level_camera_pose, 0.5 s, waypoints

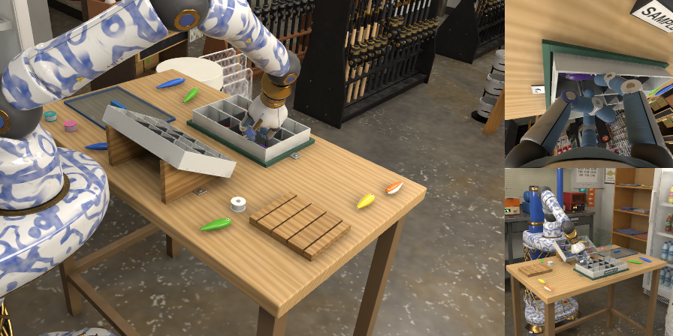R 57 601 1098, -12 90 41, -53 -41 75, 27, tips 0 29 102, 17 8 146, -14 9 147. Base. Camera 647, 3 53 85, 100 -6 0
R514650525488590541447459575027t500500500i500500500m500500500 B500500500

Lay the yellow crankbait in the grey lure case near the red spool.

R519643520490592539479460589030i501501501m497499501
